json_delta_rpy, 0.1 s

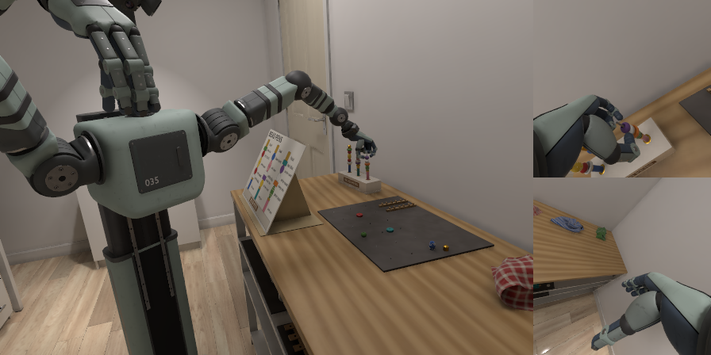R 516 -221 467, 0 0 -100, 100 0 0, 81, tips 13 -10 103, 18 89 104, 3 90 105, -11 90 102. L 200 803 133, 18 -8 -98, -32 -95 2, 16, tips 14 -20 90, 14 -59 91, 5 -37 59, -9 -34 53. Base. Camera 886 -377 482, -70 65 -28, 70 71 -9

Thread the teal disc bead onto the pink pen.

{}
